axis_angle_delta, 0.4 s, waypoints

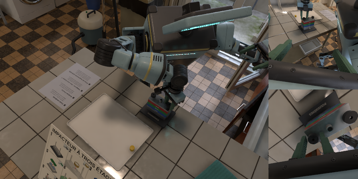R 427 -124 130, 1 0 -100, -93 -36 -1, 35. L 316 283 286, 5 -89 -45, -100 -4 -3, 110. Base. Camera 949 -439 950, -60 15 -78, 16 98 6

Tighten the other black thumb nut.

right position: 0.0 0.0 0.0; rotation: 0.00 0.00 1.00 15.4
left position: 0.0 0.0 0.0
base: 0.0 0.0 0.0
